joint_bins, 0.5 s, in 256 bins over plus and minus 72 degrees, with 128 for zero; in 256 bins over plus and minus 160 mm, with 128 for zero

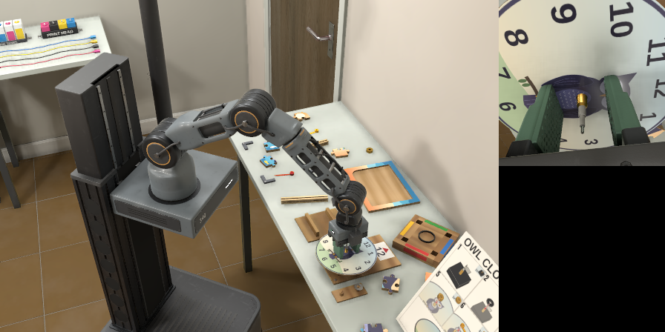R joints -3 53 81 0 46 44, 599 24 59, 1 0 -100, 66 75 1, 40. Torso joints 527. Base. Camera 884 -1129 1265, -35 71 -61, 90 43 -3

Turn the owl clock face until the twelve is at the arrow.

128 126 129 128 129 131 110 128 128 128 128
